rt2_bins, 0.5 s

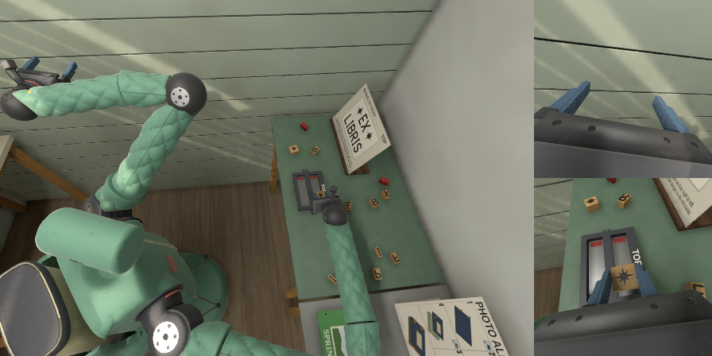R 803 -188 932, 46 58 -67, 83 -55 9, 41. L 240 670 1345, 67 74 -7, 73 -67 -10, 110. Base. Camera 298 -349 1947, 32 33 -89, 76 -65 4

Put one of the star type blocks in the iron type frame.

0 128 128 127 128 128 126 183 128 127 128 128 128 128 0 128 128 128
